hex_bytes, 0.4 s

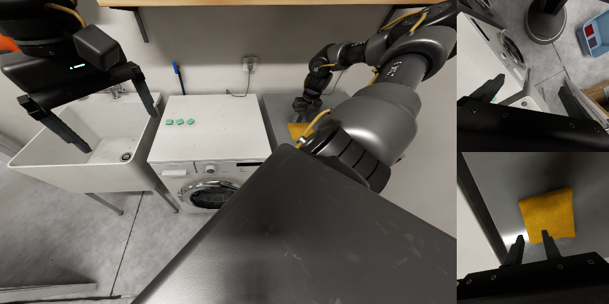R 355 506 594, 0 100 0, 100 0 4, 36. L -192 184 203, 0 100 0, -68 0 -74, 110. Camera 586, 0 79 62, 100 0 0

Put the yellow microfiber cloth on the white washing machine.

80885EA308027FA81EAC5800800800800800800000
